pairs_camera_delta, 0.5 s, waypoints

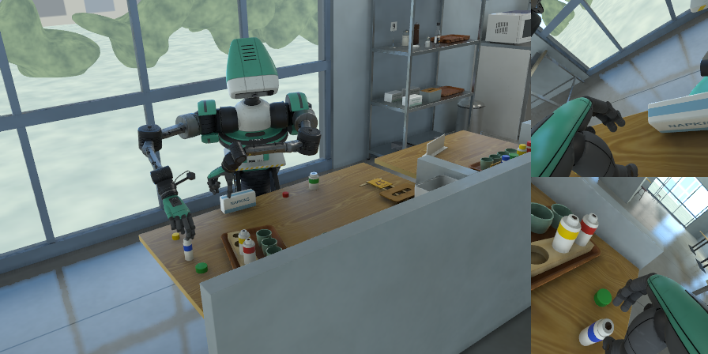R -275 196 1650, 10 94 32, 53 22 -82, 43, tips 15 18 124, 24 76 125, 7 76 125, -10 40 66, -21 39 60. L -172 63 1901, 3 92 39, 81 21 -55, 53, tips 14 -13 125, 24 -81 125, 6 -81 125, -10 -40 66, -22 -39 60. Base. Camera 913, -6 -92 -39

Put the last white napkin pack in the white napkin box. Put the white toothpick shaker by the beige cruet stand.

R: position x=+0 y=+0 z=+0 grip=-1 thumb thumb_x=+0 thumb_y=+1 thumb_z=+0 index index_x=+0 index_y=+0 index_z=+0 middle middle_x=+0 middle_y=+0 middle_z=+0 ring ring_x=+0 ring_y=+0 ring_z=+0 little little_x=+0 little_y=+0 little_z=+0 | L: position x=+0 y=-11 z=+55 rotation rx=+0.6 ry=+19.2 rz=+7.0 thumb thumb_x=+0 thumb_y=+0 thumb_z=+0 index index_x=+0 index_y=+0 index_z=+0 middle middle_x=+0 middle_y=+0 middle_z=+0 ring ring_x=+0 ring_y=+0 ring_z=+0 little little_x=+1 little_y=+0 little_z=-1 | base forward=+0 left=+0 turn_left=+0.0
